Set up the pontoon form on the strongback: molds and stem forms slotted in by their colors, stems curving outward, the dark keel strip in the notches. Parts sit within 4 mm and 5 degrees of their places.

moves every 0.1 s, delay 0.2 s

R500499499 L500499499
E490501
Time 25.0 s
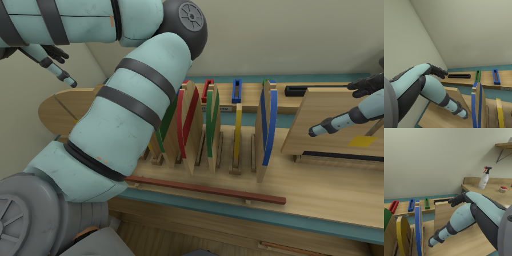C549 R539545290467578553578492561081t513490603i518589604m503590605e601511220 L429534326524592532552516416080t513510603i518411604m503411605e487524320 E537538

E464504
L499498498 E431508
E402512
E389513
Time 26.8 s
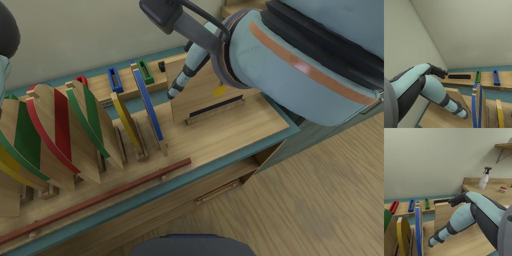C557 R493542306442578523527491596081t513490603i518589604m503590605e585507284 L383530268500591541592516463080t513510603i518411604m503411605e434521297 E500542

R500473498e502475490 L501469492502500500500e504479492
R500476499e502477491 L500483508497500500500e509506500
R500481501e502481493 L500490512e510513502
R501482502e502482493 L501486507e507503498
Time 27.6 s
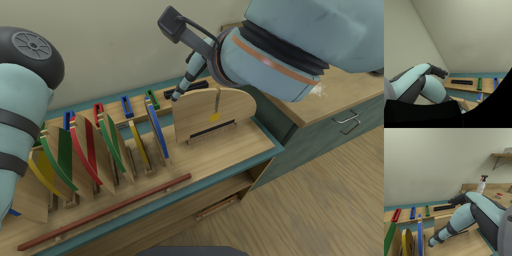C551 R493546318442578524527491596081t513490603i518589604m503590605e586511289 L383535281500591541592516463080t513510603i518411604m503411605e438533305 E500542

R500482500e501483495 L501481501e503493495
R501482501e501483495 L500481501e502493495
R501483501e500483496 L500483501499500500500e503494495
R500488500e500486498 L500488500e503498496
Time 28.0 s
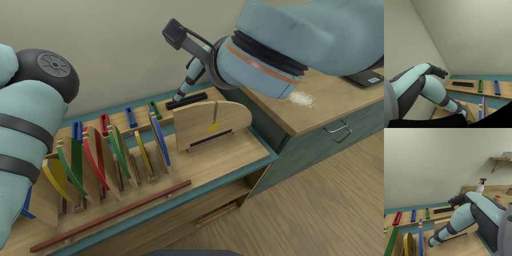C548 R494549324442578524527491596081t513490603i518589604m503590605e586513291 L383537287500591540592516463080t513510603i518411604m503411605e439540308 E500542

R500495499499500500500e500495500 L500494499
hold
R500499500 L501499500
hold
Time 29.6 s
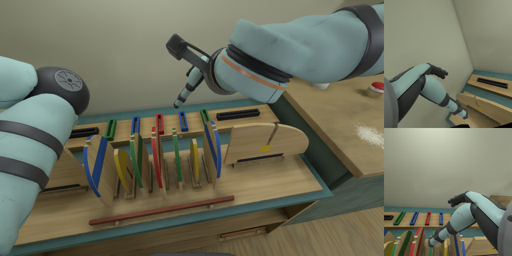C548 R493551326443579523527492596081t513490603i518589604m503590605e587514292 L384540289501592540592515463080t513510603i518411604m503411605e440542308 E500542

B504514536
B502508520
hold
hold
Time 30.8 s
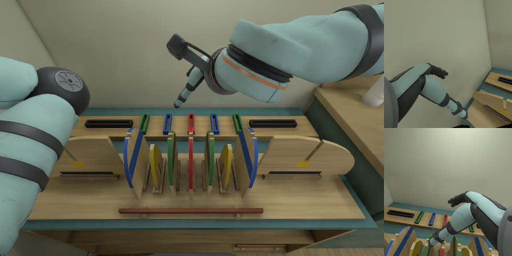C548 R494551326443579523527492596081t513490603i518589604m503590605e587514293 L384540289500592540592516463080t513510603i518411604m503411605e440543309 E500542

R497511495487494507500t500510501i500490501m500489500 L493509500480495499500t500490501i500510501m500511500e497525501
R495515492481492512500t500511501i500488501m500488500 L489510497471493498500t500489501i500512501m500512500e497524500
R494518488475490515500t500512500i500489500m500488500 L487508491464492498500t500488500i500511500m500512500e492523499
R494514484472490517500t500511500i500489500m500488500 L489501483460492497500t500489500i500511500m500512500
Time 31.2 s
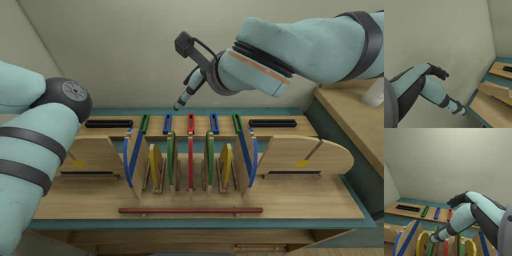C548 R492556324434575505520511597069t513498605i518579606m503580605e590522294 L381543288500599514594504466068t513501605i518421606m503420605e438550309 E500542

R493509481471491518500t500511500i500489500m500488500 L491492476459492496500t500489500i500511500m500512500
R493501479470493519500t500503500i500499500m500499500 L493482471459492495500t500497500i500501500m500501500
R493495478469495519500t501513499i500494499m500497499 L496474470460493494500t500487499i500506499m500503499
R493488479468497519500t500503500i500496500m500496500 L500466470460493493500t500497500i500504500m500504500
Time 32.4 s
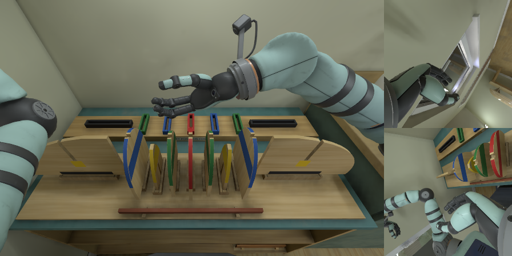C548 R486535303414462466456589510035t513516604i518563605m504563605e597562294 L385495259540486409587473542034t513483604i518437605m504437605e416557305 E500542

R513457508470507518500 L527446516461484493500
R516460513470508519500 L529452524462483493500
R519462516470509519500 L529457530462481494500
R521465520471509520500 L530464536463480495500
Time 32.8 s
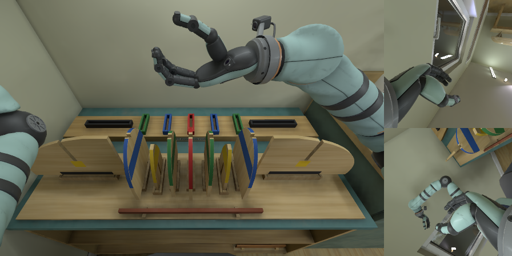C548 R492516309427432501433571479036t513515604i518564605m504563605e598566292 L397470268554437444571498570035t513485604i518437605m504437605e410563302 E500542

R524469523472509521500 L530472540463479495500
R527476526472510521500 L529482545463478496500
R529481528473511521500 L529490548464477498500
R531487529474512522500 L528500550465476499500
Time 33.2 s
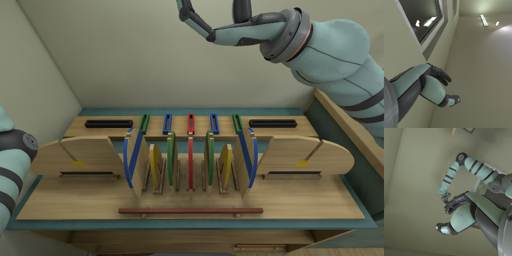C548 R503503321453422542413535466036t513515604i518564605m504563605e605561288 L410457289557418504548536580035t513485604i518436605m504437605e403571296 E500542

R533494529475512522500 L527510551465476500500
R535502528475512523500 L524521551466476501500
R537509527475513524500 L521531550467476503500
R537517525476514523500 L517539546468477504500
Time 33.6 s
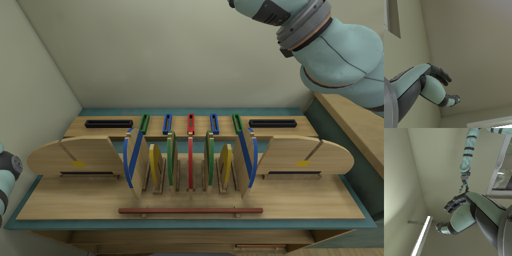C548 R519501335488435575403492477036t513515604i518564605m504563605e612553282 L421462314543435562522575563035t513485604i518436605m504437605e393577288 E500542

R538523522477515523500 L515545541469478504500e473497474
R538529517478515523500 L512551536470479505500e477495477
R537534514479515523500 L509555531471479505500e483495482
R536538509480516522500 L507558526472480506500e488496487
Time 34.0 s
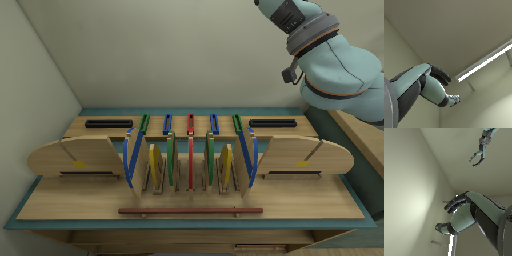C548 R537512346523468592411455507036t513515604i518564605m504563605e612560280 L426483335518474595501596527035t513485604i518436605m504437605e383577277 E500542

R536541505480516521500 L505560522473482506500e493499492
R534543500481516520500 L501562517473483506500
R532544497482516518500e488535495 L498564512473483507500
R530545494482516516500e488535492 L495564507474484507500
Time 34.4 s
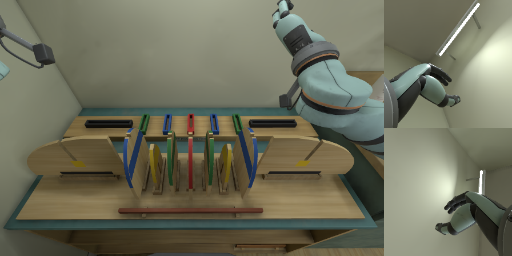C548 R553531349549507587434437542036t513515604i518564605m504563605e609575279 L426511346490514599491598485035t513485604i518436605m504437605e380578273 E500542

R529546490483515515500e486536490 L493564503474485507500
R527547487483515514500e485536488 L491564498474486507500
R526547486482515513500e483535487 L490564495474486507500
R525546485482515511500e482533486 L488562491474487507500
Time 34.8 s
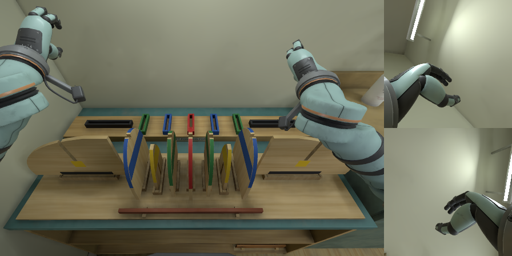C548 R567553345561540568461440570036t513515604i518564605m504563605e605590273 L422541348466547581488584447035t513485604i518436605m504437605e381584271 E500542

R525548484481514509500e482532484 L487563487473488507500
R523548483481513507500e483530482 L485561482473489507500
R522547482481512506500e483526481 L484559479473490507500
R520542483483511505500e486521483 L484554478473491506500
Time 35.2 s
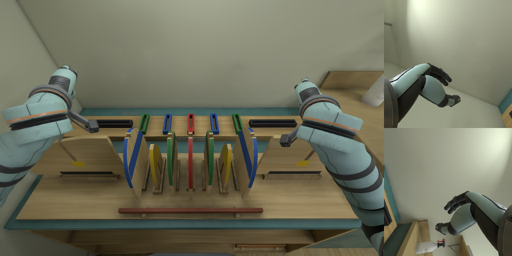C548 R578576338564565541485458590036t513515604i518564605m504563605e599603266 L415570342447568551492556417035t513485604i518436605m504437605e385593267 E500542

R516535486485509503500 L486546478475493505500
R512525490489506502500 L489533482481495504500
R507517494492503501500 L492521488487497503500
R504508496 L497510494
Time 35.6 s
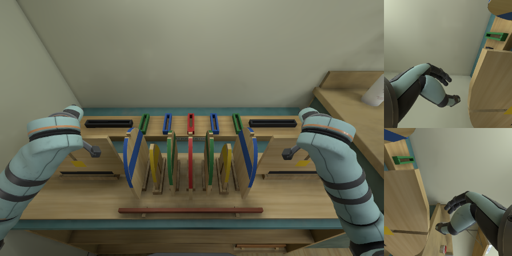C548 R585592331564575517499479598036t513515604i518564605m504563605e594610259 L409591332437575519498523403035t513485604i518436605m504437605e389602261 E500542

R501501498499501500500 L500502497498499500500
hold
hold
hold
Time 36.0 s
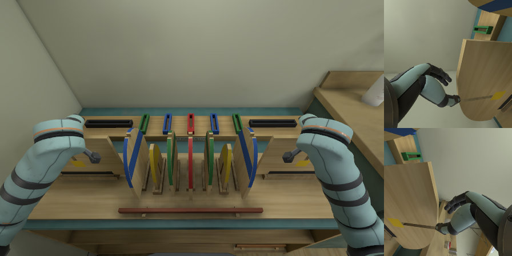C548 R586595330564576513500483598036t513515604i518564605m504563605e593611258 L408594331436576513500517401035t513485604i518436605m504437605e390604260 E500542

hold
R500497499 L500497499
R500497498
hold
R500498499 L500498498
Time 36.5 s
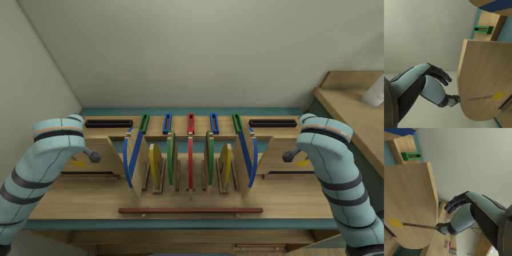C548 R586594330564575513500482598036t513515604i518564605m504563605e593611258 L408594331436576513500517401035t513485604i518436605m504437605e390604260 E500542

hold
hold
R502508500496500500500t500505500i500495500m500495500 L496508500496500501500t500494500i500504500m500505500
R505518501491500500500 L493518501492500501500
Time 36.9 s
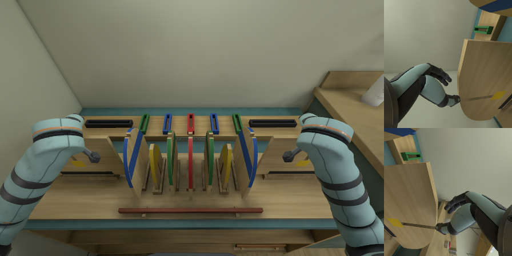C548 R586594330564575513500482598036t513515604i518564605m504563605e593611258 L408594331436576513500517401035t513485604i518436605m504437605e390604260 E500542

R506523501488500500500t500505500m500495500 L491524502489500500500i500504500m500505500e494497496
R506524501489500500500t500504500i500496500m500495500 L490525502489500500500t500496500i500504500m500505500
R505520501493499500500t500504500i500496500m500495500e507498495 L492519500493500500500t500496500i500504500m500505500
R503513500t500504500i500496500m500495500e509497494 L495513499t500496500i500504500m500505500
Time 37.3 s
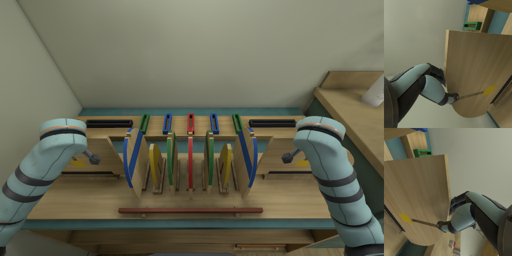C548 R588604331564577501501498600025t513521604i518558605m504557605e592612257 L404604331435576502500503400024t513479604i518441605m504443605e388603258 E500542

R502505498t500504500i500496500m500495500e505498497 L498506499t500496500i500504500m500505500
R501501498t500504500i500496500m500495500e502499499 L499500499t500496500i500504500m500505500
Rt499504500i500496500m500495500e500499501 Lt500496500i500504500m500505500
Rt499505500i500495500m500495500 Lt500501500i500504500m500505500
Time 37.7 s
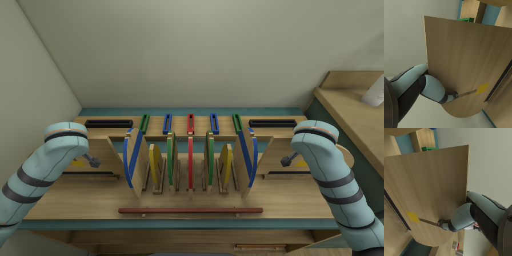C548 R589608331564577500500500600015t513525605i518553605m504551605e595612255 L403608332435576500500500400014t513475605i518446605m504449605e387602257 E500542

Rt500501500i500495500m500495500 Li500504500m500505500
Rt500499500i500495500m500500499 Li500504500m500500499
Ri500495500 Li500505500
Li500505500
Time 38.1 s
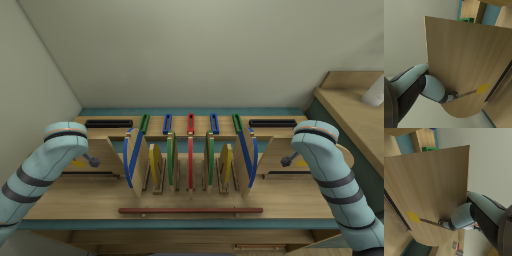C548 R589608331564577500500500600010t513525605i518548605m503548606e595612255 L403608332435576501500500400011t513476605i518451605m504453606e387602257 E500542

Rt501514496i499494497m500495499 Li500505500
Rt503525491i499488494m500491497 Lt500493499i500503499m500501500
Rt504532486i499483491m500489496 Lt502481494i499509495m500505498
R500498499t504530486i499482491m501490495 Lt503472488i499515491m500508496
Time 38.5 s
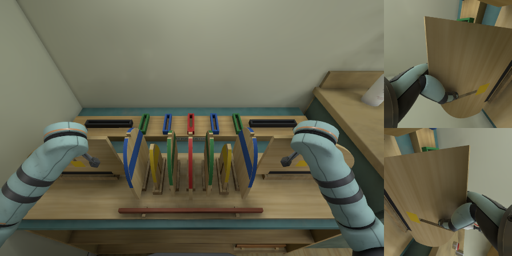C548 R589608331564577500500500600007t513527605i517546605m503547605e595612255 L403608332435576501500500400010t513476605i518455606m504452605e387602257 E500542

Lt503472487i499518490m500508496
Rm501489495 Li500519491
Rt505528487 Lm501508496
hold
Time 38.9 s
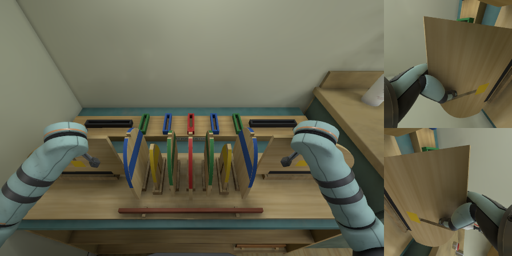C548 R589608331564577500500500600006t513528604i517546605m504547605e595612255 L403608332435576500500500400006t512472604i516454605m503453604e387602256 E500542

Li500519490
hold
Rt504529486m502489494
R500498499500501500500
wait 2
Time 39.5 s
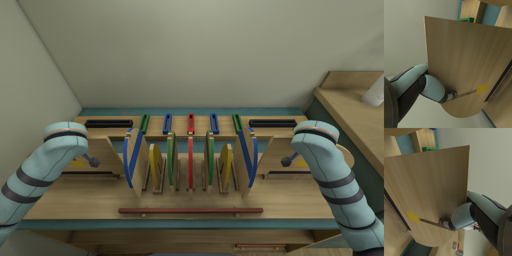C548 R589608331564577500500500600006t513528605i517546605m502546605e594612255 L403608332435576501500500400006t513472604i517454605m503453604e387602256 E500542

hold
hold
Lt505473488
hold
hold
hold
Lt504473488
Lt503473488
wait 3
R501486499498497500500 L500486499501499500500
R501474499496495500500 L500474499502498500500
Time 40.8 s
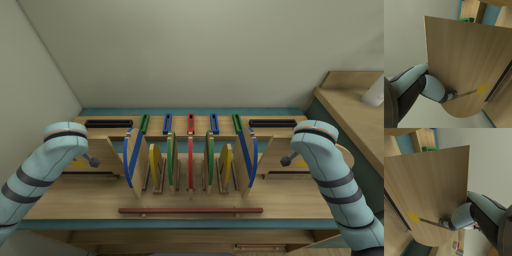C548 R589608331564577500500500600006t513528605i517546605m502546605e594612255 L403608332435576501500500400006t513473604i517454605m503453604e387602256 E500542

R500470502496495500500 L501469501502498500500
R499470505496495500500e488493525 L501470504501498500500
R499477510e492491522 L501478510501499501500
R499486515e497490518 L501486516
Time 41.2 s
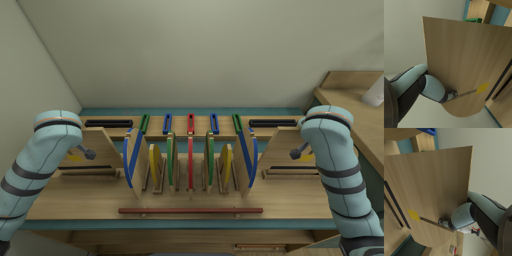C548 R589597332564577500492507599006t514528605i517547605m502546605e590610264 L403597333436577500502502400006t513473604i517454605m504453604e392603263 E500542

R499490522 L500490522
R500491527 L500491527
R500491533 L500491533
R500491539 L500491539e500476525
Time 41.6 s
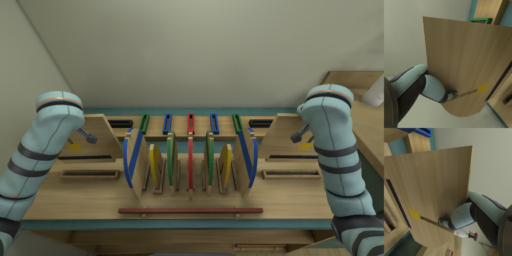C548 R589593342564577499492508599006t515528605i517547605m502545605e589605272 L403593342435576500503503400006t513473604i517454605m504454604e393598271 E500542

R500493543 L500492543501500500500e502474527
R500494545 L500494545e506474527
R499496546 L500496546
R500497546 L500497546
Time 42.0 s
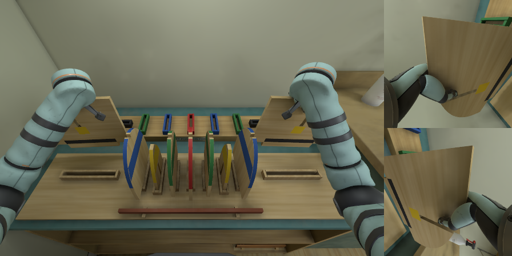C548 R589591361564577499492508599006t515528605i517547605m502545605e590593283 L403591361435576499504502400006t513473604i517454605m504453604e395588282 E500542

R500499544 L500499544
R500499541 L500499541
R500498536 L500498536
R500497530 L500496530
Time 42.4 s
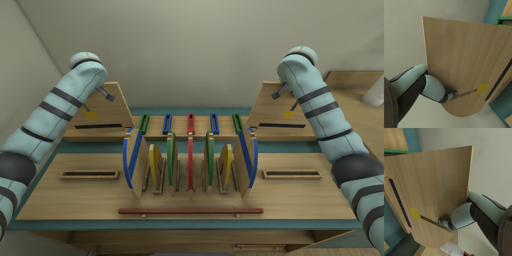C548 R589591380564577498493508599006t515528605i517547605m502545605e585581293 L403591381435576499504502400006t514473604i517454605m504454604e403578293 E500542

R500496524 L500496523
R500496518 L500496518
R499497511 L501497512
R499497506 L501497506
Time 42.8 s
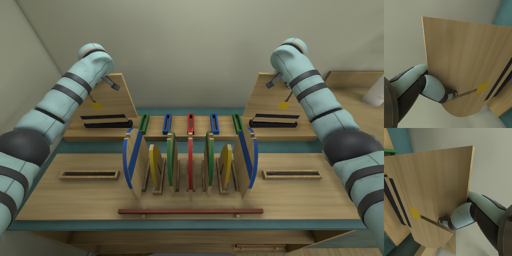C548 R589591392564577499492508599006t515528605i517547605m502545605e579571299 L403591393435576500503502400006t514473604i517454605m504454604e410570299 E500542

R500497501 L501497501
hold
hold
hold
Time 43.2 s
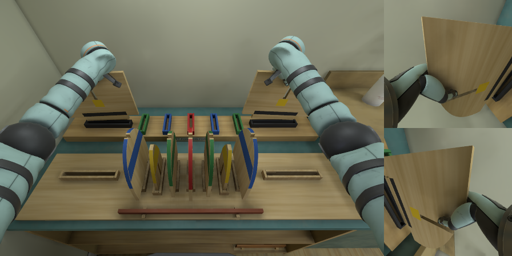C548 R589591395564577500492507599006t515528605i517547605m502545605e577569300 L403591395435576500503503400006t514473604i517454605m504454604e412568300 E500542

hold
hold
R500497496 L500497497
L500497496
R499497497
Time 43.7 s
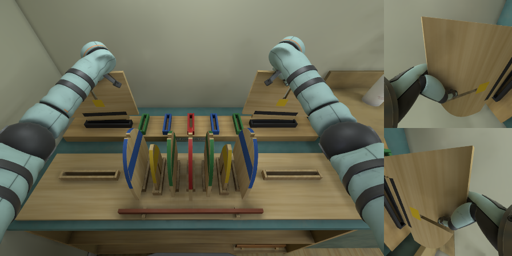C548 R589591394564577500492507599006t515528605i517547605m502545605e577569300 L403591395435576500503503400006t514473604i517454605m504454604e412568300 E500542

hold
hold
R501497496 L500497497
R502497494500499500500 L499498495500501500500
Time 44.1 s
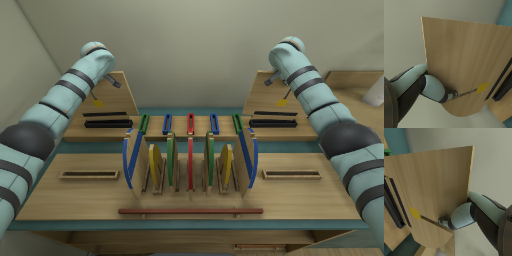C548 R589591394564577500492507599006t515528605i517547605m502545605e577569300 L403591395435576500503503400006t514473604i517454605m504454604e412569300 E500542

R503498493 L498498493500501499500
R503498493500499500500 L497497493500501499500
R503498493500499500500 L497498493500501499500
R503498494 L498500494
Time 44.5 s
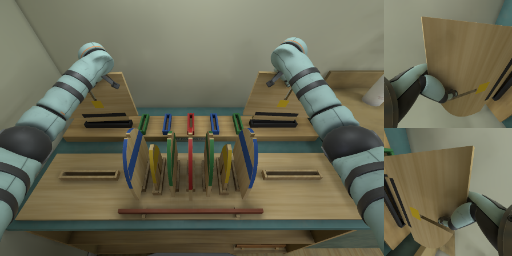C548 R590592393564577500490507599006t515528605i517547605m502545605e579571299 L402591393436577501502503400006t514473604i517454605m504454604e410570299 E500542

R502500495500499500500 L499501496500501500500
R501502496 L500501497
R501502497 L500501497
R501501498 L499500498
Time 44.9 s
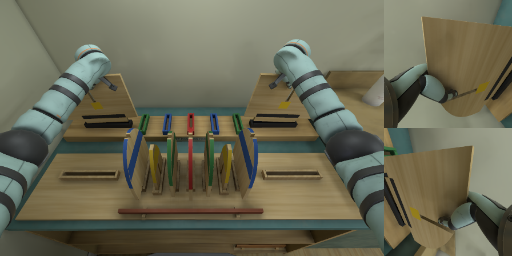C548 R591593392563577501489507599006t515528605i517547605m502545605e581573298 L401593393437578502500503400006t514473604i517454605m504454604e408571298 E500542

R501500498 L499500498
R500500497 L500501497
R500501497 L500502497
R500502498 L501502498
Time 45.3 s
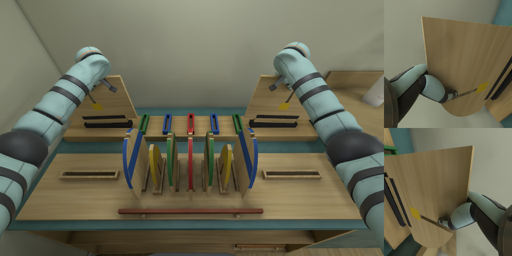C548 R591594392563577501489508599006t515528605i517547605m502545605e581573298 L400595392437578502500503400006t514473604i517454605m504454604e408572298 E500542

R499503499 L502502499501500501500
R498502499 L502501500
R497501499500500499500 L503501500500500501500
R497501500 L503501500
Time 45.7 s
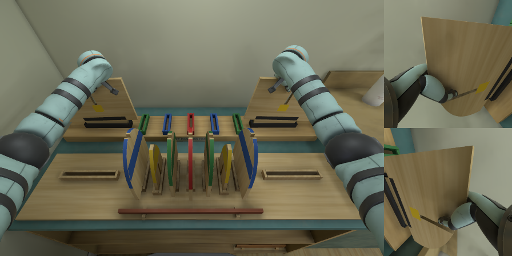C548 R591597392564577501489508599006t515528605i517547605m502545605e581574298 L401597393436577502500503400006t514473604i517454605m504454604e408573298 E500542

R497502500501500498500 L502501500500500502500
R497501500 L503501500
R497501500 L503501500
R497501500500500499500 L503501500501500501500
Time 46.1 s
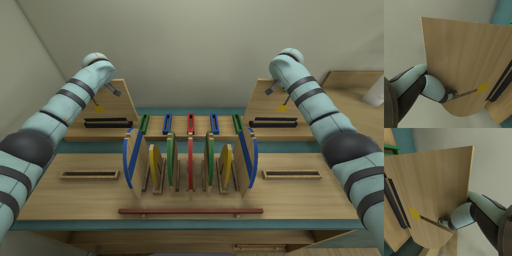C548 R590599393565576501489508599006t515528605i517547605m502545605e579574298 L402599394435576502500503400006t514473604i517454605m504454604e410573299 E500542

R497501500500500498500 L503501500501500502500
R498501501 L502501500
R498500500 L502500499
R498499498501500499500
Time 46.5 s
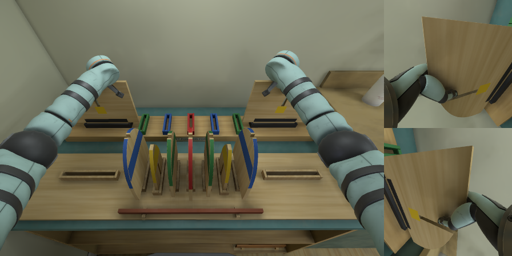C548 R589600394566575501490508599006t515528605i517547605m502545605e577573299 L403600395434575502501503400006t513473604i517455605m504454604e412573299 E500542

L501499498500501501500
hold
R500499499
Rt501515494i500491496m501495497 L500500499t502486495i500510496m500504498
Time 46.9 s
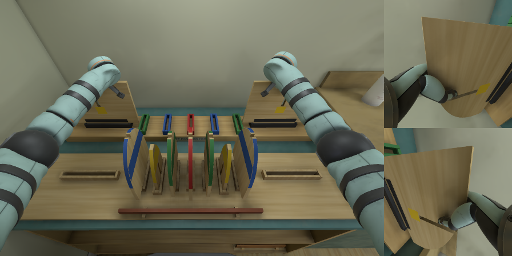C548 R589601395567575501490508599006t515528605i517547605m502545605e577573300 L403600396433575502500503400006t513473604i517455605m504454604e413573300 E500542

Rt501500500i500499500m500499500 L500499499t501500500i500501500m500501500
Rt500499500i500501500m500501500 Lt500501500i500499500m500499500
Rt500499500i499502500m500502500 Lt500501500i499498500m500498500
Rt500500499i500502500m500503500 Lt500501500i500498500m500497500
Rt500499500i500503500m500503500 Lt500501500i500497500m500497500
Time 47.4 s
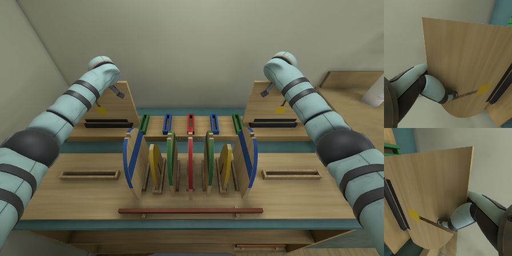C548 R589601395567575501490508599010t515525605i518548605m502546605e577573300 L403600396434575502500503400010t513476605i517453605m503453604e413573300 E500542

Rt499494499i500508500m500510500 Lt500507499i500490500m500491500
Rt498488499i500513500m500515500 Lt500512499i500485500m500487500
Ri500512500m501513500 Lt500509500m500488501
Rt499495500 Lt500504500
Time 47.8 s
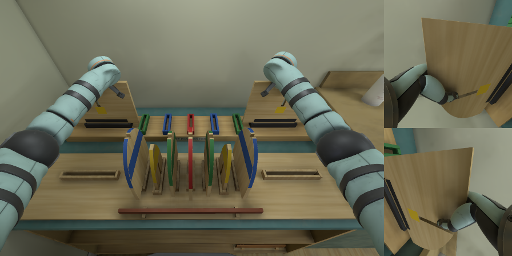C548 R589601395567575501490508599020t514521604i517553605m502553605e577573300 L403601396433575502500503400020t513480604i517447605m503446604e413573300 E500542

R499492498t499500500 L501492498
R496483498 L504483498t500499500
R492474497500499500500 L508474497
R488467496 L512467496500501500500e502487505
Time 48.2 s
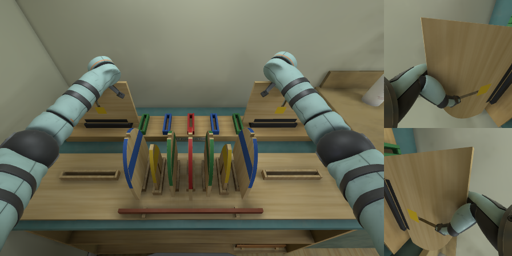C548 R588599395567574501490508599037t513514604i517563605m503563605e577573300 L403599396433574502500503400037t513486604i517437605m503437605e413572300 E500542

R482467490500496500500e501494501 L519468489500505500500
R474474478501489500500 L526475478500511500500
R469484468501484500500 L532484468500517501500
R466492461501481500500 L536492462500521501500
